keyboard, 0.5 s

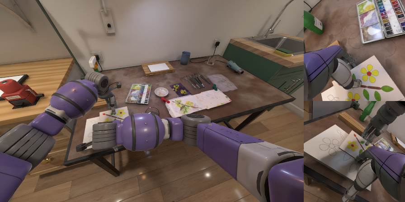R -176 491 223, 2 100 -7, -28 7 96, 96, tips 15 -12 123, 21 106 124, 4 106 125, -13 107 122. L -219 479 384, 13 91 -40, 27 -42 -87, 36, tips 15 -21 125, 21 -72 125, 4 -72 125, -12 -73 122. Base. Camera 522, 0 72 69, 100 0 0

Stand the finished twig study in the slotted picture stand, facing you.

R> middle -1 1 0 L> d1 r8 s2 x1
